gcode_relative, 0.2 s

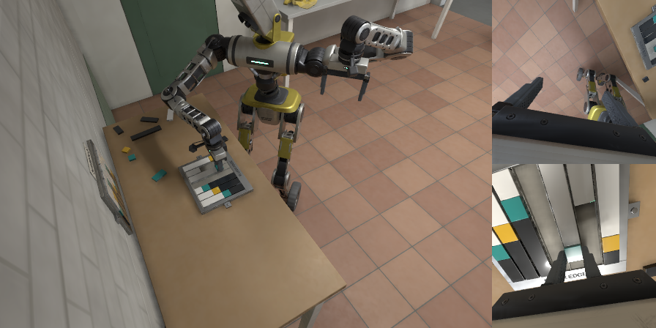R 457 -69 35, -1 0 -100, -66 -75 0, 29. L 301 349 377, 0 0 -100, 0 -100 0, 110. Base. Camera 1160 377 975, -60 -27 -75, -36 93 -5

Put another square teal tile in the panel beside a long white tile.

T1 G91 G1 X0.2 Y-0.3 Z-7.5 A0.0 B0.0 C0.0 S18.9
